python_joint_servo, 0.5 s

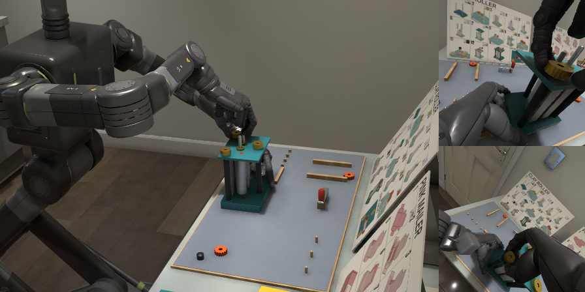R joints 102 16 -91 109 60 -82 82, 455 48 169, 1 0 -100, 97 24 1, 23, tips 12 28 123, 24 65 125, 5 66 125, -10 43 56, -22 42 51. L joints 36 43 -50 110 43 -37 72, 487 54 27, 1 -77 -64, -100 -1 0, 65, tips 17 5 125, 17 -105 124, 6 -45 63, -10 -43 56, -22 -42 51. Torso joints 250. Base. Camera 896 -1253 821, -31 84 -45, 94 32 -6
right.servo_j([1.785, 0.285, -1.593, 1.908, 1.054, -1.431, 1.438])
right.gripper.move(0.023)
right.move_thumb(0.012, 0.028, 0.123)
right.move_index(0.024, 0.065, 0.125)
right.move_middle(0.005, 0.066, 0.125)
right.move_ring(-0.010, 0.043, 0.056)
right.move_little(-0.022, 0.042, 0.051)
left.servo_j([0.621, 0.743, -0.872, 1.924, 0.747, -0.652, 1.263])
left.gripper.move(0.065)
left.move_thumb(0.017, 0.005, 0.125)
left.move_index(0.017, -0.105, 0.124)
left.move_middle(0.006, -0.045, 0.063)
left.move_ring(-0.010, -0.043, 0.056)
left.move_little(-0.022, -0.042, 0.051)
torso.move(0.250)
base.move(0.000, 0.000, 0.000)

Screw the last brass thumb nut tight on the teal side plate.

right.servo_j([1.785, 0.285, -1.592, 1.908, 1.055, -1.431, 1.436])
right.gripper.move(0.030)
right.move_thumb(0.014, 0.024, 0.124)
right.move_index(0.024, 0.069, 0.125)
right.move_middle(0.006, 0.069, 0.125)
right.move_ring(-0.010, 0.041, 0.064)
right.move_little(-0.022, 0.040, 0.058)
left.servo_j([0.620, 0.744, -0.872, 1.921, 0.748, -0.652, 1.262])
left.gripper.move(0.050)
left.move_thumb(0.016, -0.006, 0.127)
left.move_index(0.015, -0.094, 0.127)
left.move_middle(0.006, -0.045, 0.062)
left.move_little(-0.021, -0.041, 0.052)
